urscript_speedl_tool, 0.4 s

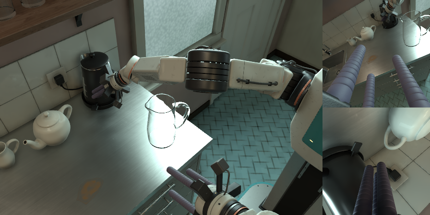R -267 825 846, -74 66 15, -28 -10 -96, 10. L 43 618 345, -59 38 71, 80 19 57, 60. Camera 963, 0 73 68, 100 0 0

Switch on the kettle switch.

speedl(in_tool([0.027, -0.003, 0.114, 0.27, 0.31, -0.03]), a=5) # right
rq_move(235) # right
speedl(in_tool([0.000, 0.000, 0.001, 0.00, 0.00, 0.00]), a=5) # left
rq_move(123) # left
